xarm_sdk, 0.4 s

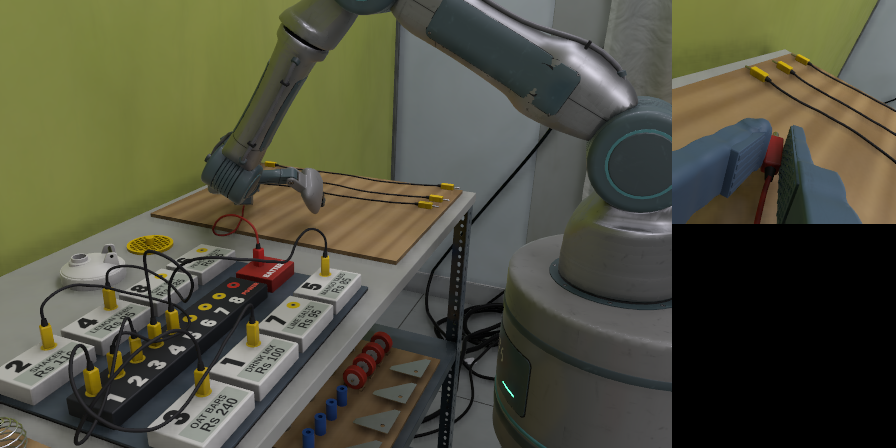R 590 -425 911, 4 -93 -36, -100 -5 2, 12. Base. Camera 395 750 1283, 2 -93 -36, -100 -2 0
arm.set_servo_cartesian([589.9, -425.0, 910.5, 176.5, -68.6, -83.8])
arm.set_gripper_position(109)
base.move(0.0, 0.0, 0.0)

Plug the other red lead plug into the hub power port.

arm.set_servo_cartesian([585.4, -382.1, 979.3, 203.9, -58.0, -124.1])
arm.set_gripper_position(0)
base.move(0.0, 0.1, 0.0)
